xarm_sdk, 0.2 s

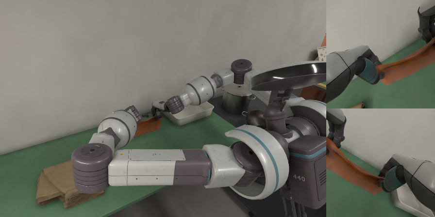R 769 146 193, 29 -2 -96, 96 -2 29, 2, tips 22 50 151, 28 74 154, 5 72 153. L 778 353 193, 28 -1 -96, -96 3 -28, 4, tips 23 -48 151, 29 -73 155, 5 -72 153. Base. Camera -217 710 962, 72 -45 -53, -51 -86 3
right.set_servo_cartesian([768.6, 146.4, 193.0, 163.3, 0.4, 88.4])
right.set_gripper_position(16)
right.move_thumb(22.2, 50.2, 151.0)
right.move_index(28.4, 73.8, 154.0)
right.move_middle(5.2, 72.0, 153.1)
left.set_servo_cartesian([778.3, 353.3, 192.9, -164.0, -0.1, -91.8])
left.set_gripper_position(26)
left.move_thumb(23.0, -48.3, 151.3)
left.move_index(28.8, -72.6, 155.0)
left.move_middle(5.1, -72.0, 153.3)
base.move(0.0, 0.0, 0.0)

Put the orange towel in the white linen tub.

right.set_servo_cartesian([792.8, 117.7, 222.1, 162.0, 0.0, 88.9])
right.set_gripper_position(0)
right.move_thumb(25.2, 74.6, 140.3)
right.move_index(28.9, 54.2, 146.4)
right.move_middle(6.2, 64.8, 150.2)
left.set_servo_cartesian([801.9, 323.7, 223.0, -162.9, -0.2, -91.8])
left.set_gripper_position(0)
left.move_thumb(25.5, -74.3, 140.1)
left.move_index(28.9, -50.2, 145.5)
left.move_middle(5.9, -63.5, 149.4)
base.move(0.1, -0.1, 0.0)
